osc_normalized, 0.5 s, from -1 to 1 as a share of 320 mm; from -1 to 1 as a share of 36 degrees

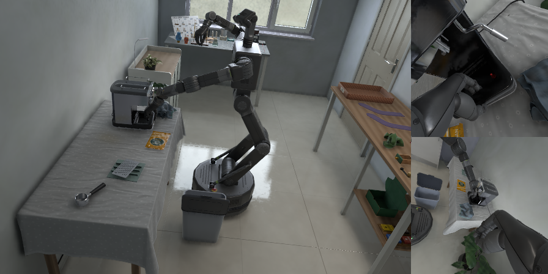R 305 -391 1212, 0 0 -100, 58 82 0, 0, tips 13 42 123, 21 50 125, 3 51 126, -12 51 122, -28 53 110. L 587 126 787, -17 1 -99, -98 -11 17, 14, tips 16 -31 124, 23 -62 125, 6 -58 125, -10 -43 56, -22 -42 51. Base. Camera 218 2052 1887, -1 -85 -53, -99 -5 10

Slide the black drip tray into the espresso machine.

[0.000, 0.000, 0.000, 0.000, 0.000, 0.000, 1.00, 0.000, 0.000, 0.000, 0.000, 0.000, 0.000, 0.000, 0.000, 0.000, 0.000, 0.000, 0.000, 0.000, 0.000, 0.000, 0.009, 0.001, -0.003, 0.007, -0.004, 0.011, 1.00, 0.000, 0.000, 0.000, 0.000, 0.000, 0.000, 0.000, 0.000, 0.000, 0.000, 0.000, 0.000, 0.000, 0.000, 0.000, 0.000, 0.000, 0.000]
